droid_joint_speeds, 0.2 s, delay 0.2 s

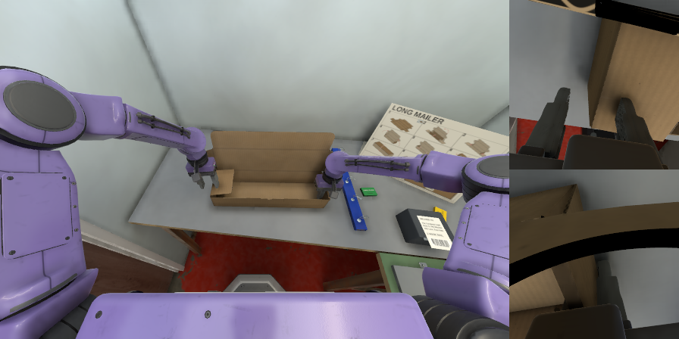R joints 106 46 40 94 -55 -67 56, 478 -295 19, -13 0 -99, -3 -100 0, 10. L joints 131 10 15 97 -3 -52 30, 488 181 108, -14 -10 -98, 0 -99 10, 49. Torso joints 777. Base. Head 0 53. Camera 123 1 685, 61 0 -80, 0 -100 0

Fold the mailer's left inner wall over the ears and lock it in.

[0.00, -0.02, 0.00, 0.00, 0.00, -0.01, 0.02, 0.92, -0.27, 0.89, 0.21, -0.03, 0.14, 0.08, -0.63, 0.47, 0.000, 0.000, 0.000, 0.00, 0.00, 0.00]
